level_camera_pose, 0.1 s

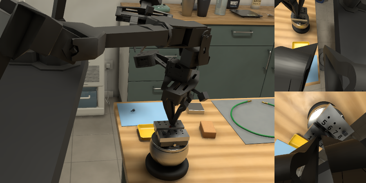R 97 351 575, -12 99 3, -42 -2 -91, 6. L 16 242 739, -13 73 -67, -99 -7 11, 13. Camera 473, 2 44 90, 100 -5 0
R524588394488599503458498409006 L504561435487573433401493511013

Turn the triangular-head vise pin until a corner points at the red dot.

R524588394487599502461497408001 L504561435487573433401492511012
